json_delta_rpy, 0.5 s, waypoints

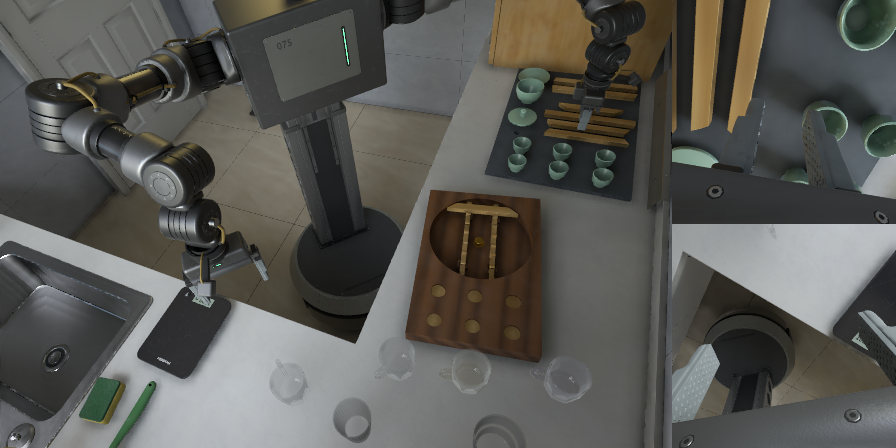R 549 -343 297, 0 0 -100, 0 -100 0, 110. L 342 664 111, 0 -1 -100, 72 -69 1, 31. Base. Camera 1067 -204 1010, -62 10 -78, 35 92 -16

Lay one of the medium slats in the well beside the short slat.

{"right": {"position": {"x": 0.4, "y": -0.3, "z": -0.3}}, "left": {"position": {"x": -11.4, "y": 46.3, "z": 0.2}, "rotation": {"roll": 0.7, "pitch": 0.1, "yaw": -1.0}}}
